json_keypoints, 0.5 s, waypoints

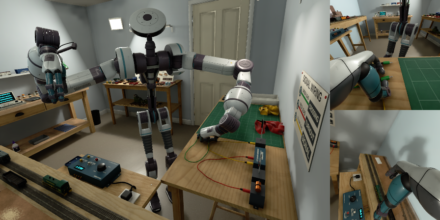R 503 -515 454, 0 0 -100, 100 0 0, 119, tips 21 -14 152, 30 130 154, 6 130 155. L 439 229 -2, -39 26 -88, 52 85 3, 11, tips 25 -36 133, 27 -80 134, 9 -54 92. Base. Camera 1325 -326 616, -89 28 -35, 32 94 -8
{"right": {"points": [503.0, -514.6, 573.5, 433.5, -514.7, 453.6, 572.5, -514.7, 453.5], "thumb": [21.3, -13.6, 151.9], "index": [30.0, 129.6, 153.6], "middle": [5.7, 130.3, 154.5]}, "left": {"points": [485.5, 197.6, 104.1, 447.0, 242.7, -1.4, 430.7, 216.0, -2.2], "thumb": [24.9, -35.7, 132.6], "index": [26.7, -80.4, 134.2], "middle": [8.9, -54.4, 92.0]}, "base": [0.0, 0.0, 0.000]}

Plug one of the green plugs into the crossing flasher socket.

{"right": {"points": [503.8, -514.1, 574.0, 434.2, -514.3, 454.0, 573.2, -514.3, 454.0]}, "left": {"points": [484.7, 197.6, 101.9, 443.4, 238.3, -3.6, 432.9, 221.2, -4.2], "thumb": [25.4, -47.9, 129.0], "index": [28.3, -68.5, 130.6], "middle": [8.9, -53.9, 83.8]}, "base": [0.1, 0.1, 0.000]}
